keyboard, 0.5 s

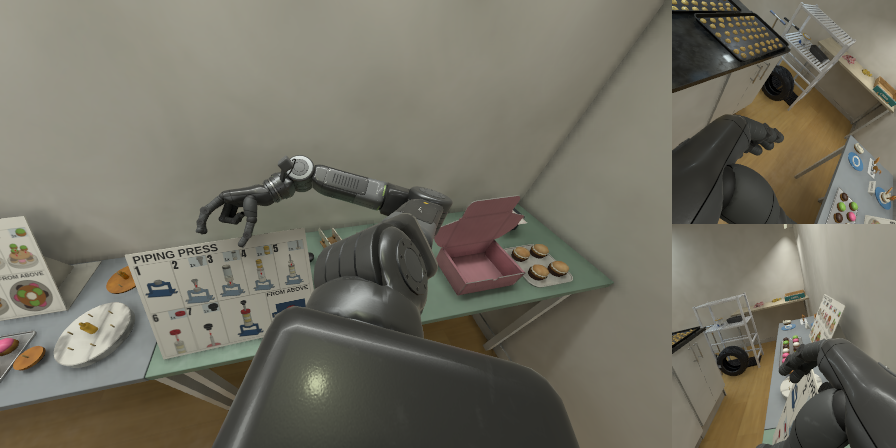R -244 353 331, -32 54 -78, -94 -29 19, 73, tips 15 3 124, 23 91 125, 6 91 125, -10 40 66, -21 39 59. L -564 137 -244, -71 43 57, 52 -23 82, 96, tips 15 12 123, 21 -106 124, 4 -106 125, -13 -107 122, -28 -104 102. Base. Head -75 44. Camera 681, 0 70 72, 100 0 0

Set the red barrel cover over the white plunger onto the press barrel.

R> a99 r23 w30 i7 j10 x1 L> a1 w1
